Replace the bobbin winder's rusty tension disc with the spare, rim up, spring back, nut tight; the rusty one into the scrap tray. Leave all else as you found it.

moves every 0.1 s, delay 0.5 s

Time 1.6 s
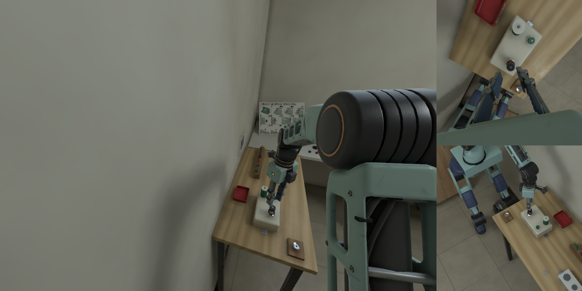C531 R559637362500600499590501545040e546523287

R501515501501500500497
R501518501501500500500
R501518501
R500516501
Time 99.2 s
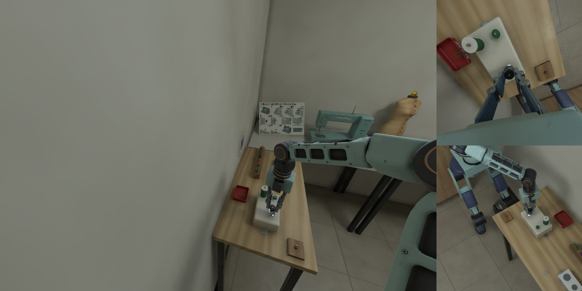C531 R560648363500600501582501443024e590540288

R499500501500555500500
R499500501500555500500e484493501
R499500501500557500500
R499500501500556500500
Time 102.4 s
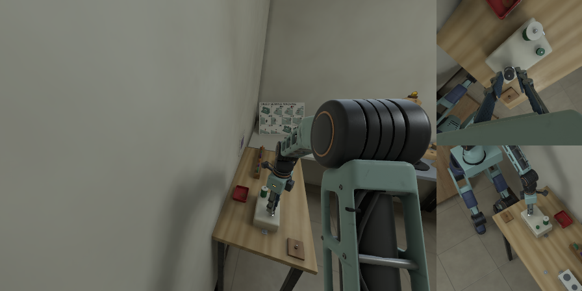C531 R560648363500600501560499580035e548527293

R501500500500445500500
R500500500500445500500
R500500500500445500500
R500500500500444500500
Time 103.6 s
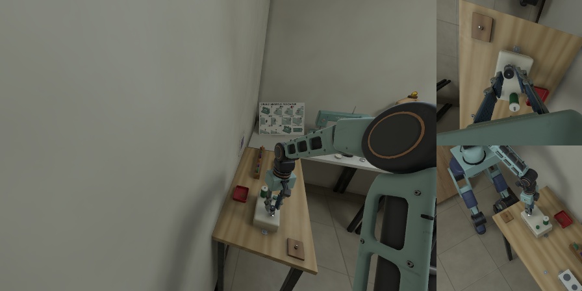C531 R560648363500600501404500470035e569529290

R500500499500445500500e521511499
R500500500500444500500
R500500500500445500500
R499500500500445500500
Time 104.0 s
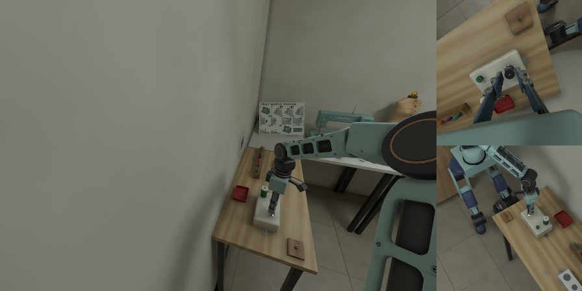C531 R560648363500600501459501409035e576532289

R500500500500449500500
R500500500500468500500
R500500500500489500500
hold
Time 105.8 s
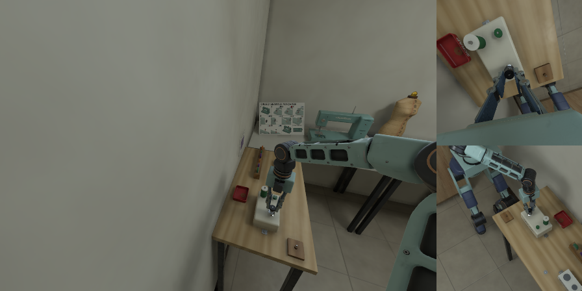C531 R560648363499600501589501455024e591540288

R499501501500555501500
R499501501500555501500
R499501501500555500500
R499501501500555500500e484493502
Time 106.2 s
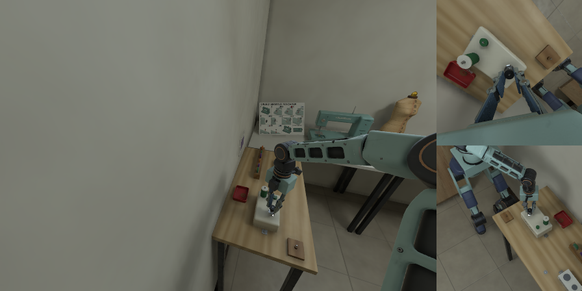C531 R560648363500600501553501415024e586537288

R499501501500554500500
R499501501500555500500
R499501501500555500500
R499501501500555500500
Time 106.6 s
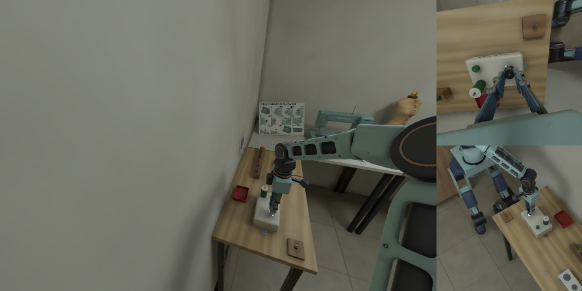C531 R560648363499600501473501404024e578532289

R499501501500556500500
R499501501501555500500
R500501501501554500500
R500501502500543501500
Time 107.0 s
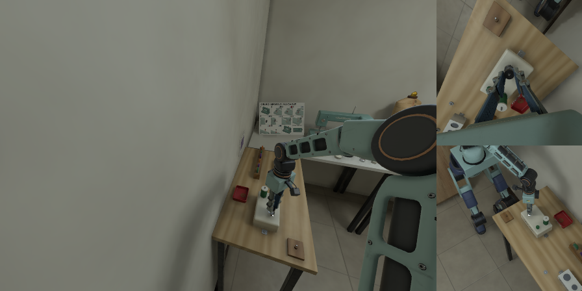C531 R560648363500600501410500456024e570529290

R500501502500533501500e495500501
R500501501501529500500
R500501501501527500500
R500501501500527500500
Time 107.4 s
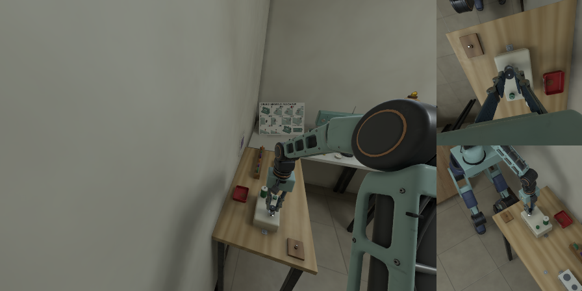C531 R560648363500600501407500538024e562527290

R500501501500527500500
R500501501500527500500
R500501501500527500500
R500501501500528500500
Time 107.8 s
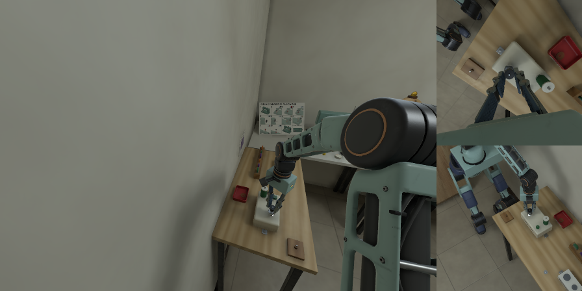C531 R560648363500600501442499581024e559527291

R500501501500527500500
R500501501500521500500
R500500500500500500500
hold
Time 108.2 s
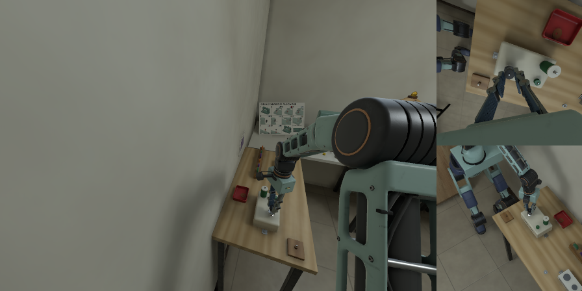C531 R560648363499600501479499598024e555526291

hold
hold
hold
R501500500500500500518
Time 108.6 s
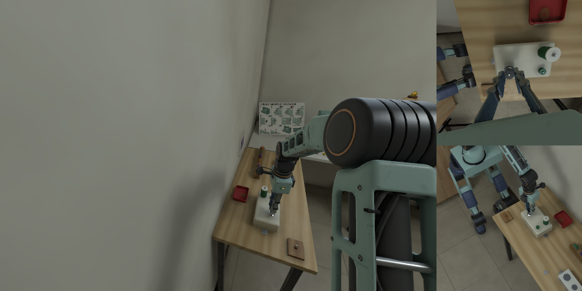C531 R560648363500600501515499599024e552526292

hold
hold
hold
hold
hold
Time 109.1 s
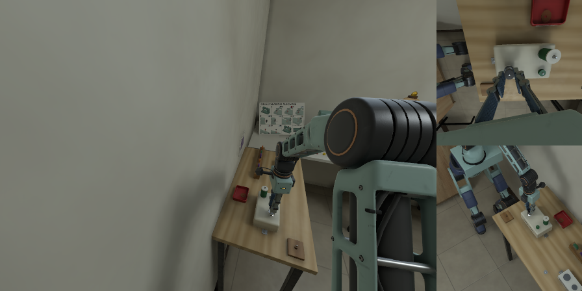C531 R560648363500600501508499600024e553526292

R499491500500500500504
R500482500500501501507
R501479500503505505500
R503483499505510509504
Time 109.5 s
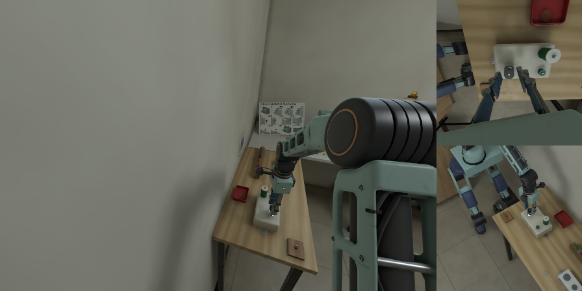C531 R560648363500600501509499600042e553526292

R504485497506512511500
R504486497506512512500
R506487495506513512503
R507488494506513512506
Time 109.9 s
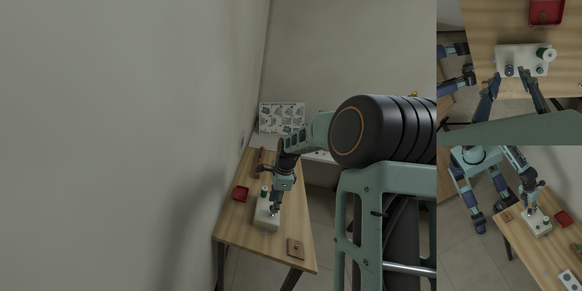C531 R560643363498600502510498599049e553525290

R507489493506512512500
R508490491506513512500
R509492490506513512500
R510493489506513512506
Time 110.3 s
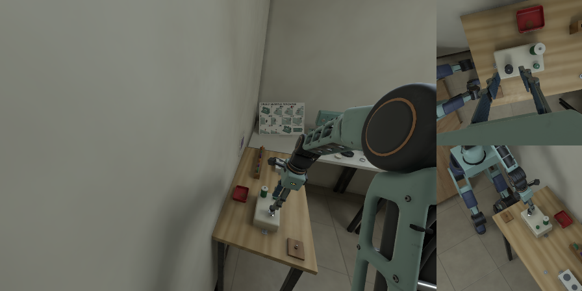C531 R562636362483598513529493595054e557521282

R511494488506512512500
R511493488507512512503
R510493488506512512500
R511494487506512511503
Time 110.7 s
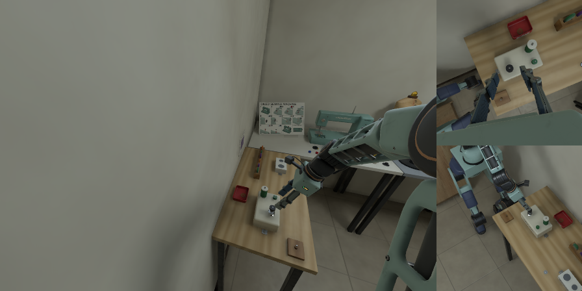C531 R565631358469592526549491587059e562517273

R511495487506512511500
R509495488505512511500
R506497493503507507500
hold
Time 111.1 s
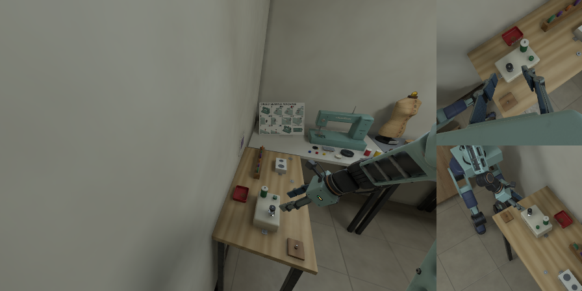C531 R570629353460582542566494575067e565515266

R500501500500500500500
hold
hold
hold
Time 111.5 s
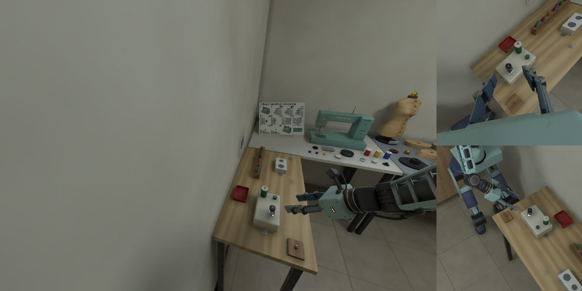C531 R575626348456571555578500562070e567514260

hold
hold
hold
hold
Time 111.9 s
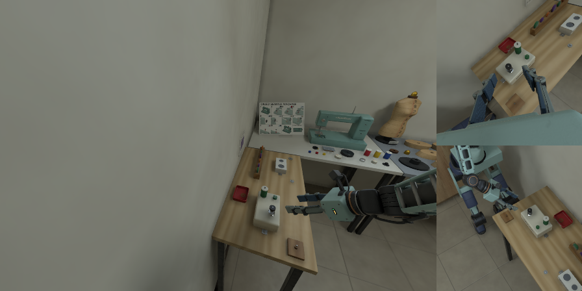C531 R575626347456571556579500562070e568514260

hold
hold
hold
hold
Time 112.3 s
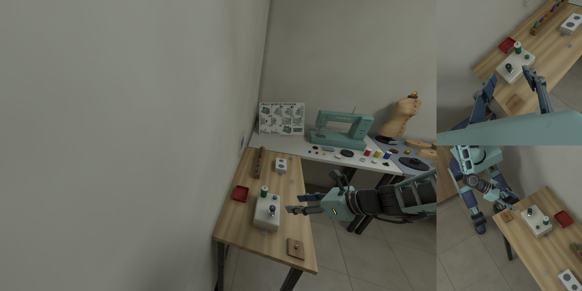C531 R575626347456571556579500562070e568514260

hold
hold
hold
hold
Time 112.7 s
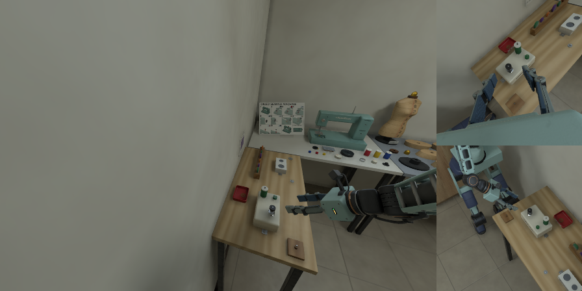C531 R575626347456571556579500562070e568514260

done
